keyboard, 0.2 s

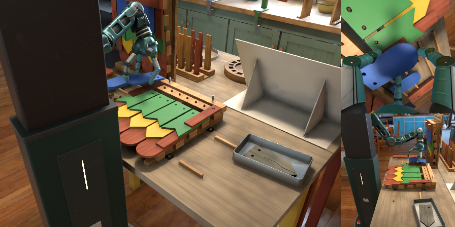R -118 520 1106, -22 95 -20, -94 -16 30, 89, tips 0 -51 153, 51 29 153, -42 24 152. Base. Camera 633, 1 53 85, 100 -1 0

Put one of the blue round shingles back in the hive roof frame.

> d29 s29 k1 q1 j1 x15
